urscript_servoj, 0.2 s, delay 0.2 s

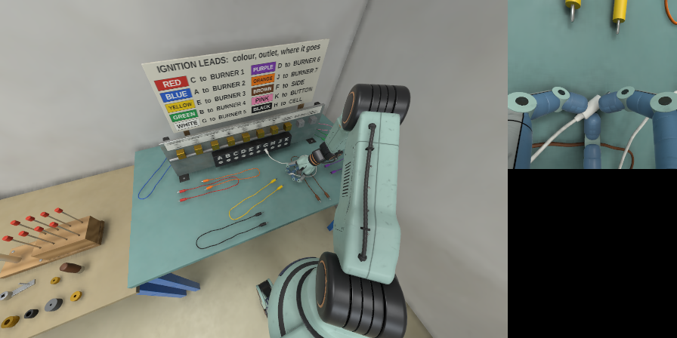R joints 37 50 100 58 43 -82, 462 -206 826, 31 43 -85, 95 -15 27, 14, tips 0 -14 132, 14 8 132, -13 7 133. Torso joints 301. Base. Camera 39 181 1547, 57 -24 -78, -38 -92 0
servoj([0.6536, 0.8686, 1.7469, 1.0153, 0.7542, -1.4297])
rq_move(230)
set_thumb([0.000, -0.014, 0.132])
set_index([0.014, 0.008, 0.132])
set_middle([-0.013, 0.007, 0.133])
set_torso([0.301])
set_base([0.000, 0.000, 0.0000])

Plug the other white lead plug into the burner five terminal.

servoj([0.6551, 0.8388, 1.7597, 1.0036, 0.7652, -1.4141])
rq_move(255)
set_thumb([0.000, -0.011, 0.130])
set_index([0.007, 0.004, 0.129])
set_middle([-0.007, 0.004, 0.128])
set_base([0.000, 0.000, 0.0002])
